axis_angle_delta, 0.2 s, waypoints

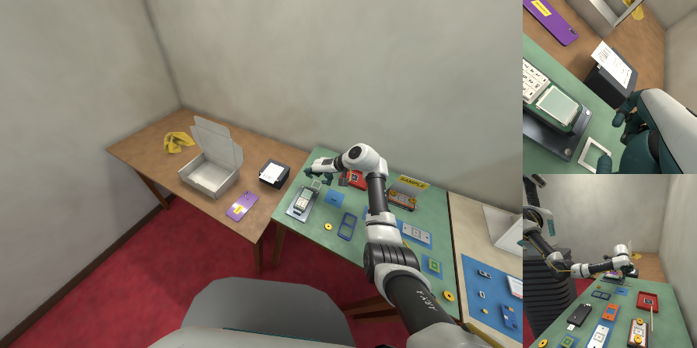R 574 -182 54, 12 -5 -99, 44 90 1, 23, tips 17 20 106, 17 73 107, 6 43 73, -10 40 63, -22 39 57. Base. Camera 81 4 629, 66 7 -75, 10 -100 0

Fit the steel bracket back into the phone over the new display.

position: 1.6 -1.2 -1.6; rotation: -0.62 -0.78 -0.03 0.7; gripper: 2.3; thumb: 0.0 0.0 0.0; index: 0.0 0.0 0.0; middle: 0.0 0.0 0.1; ring: 0.0 0.0 0.2; little: 0.1 0.0 0.1
base: 0.0 0.0 0.0
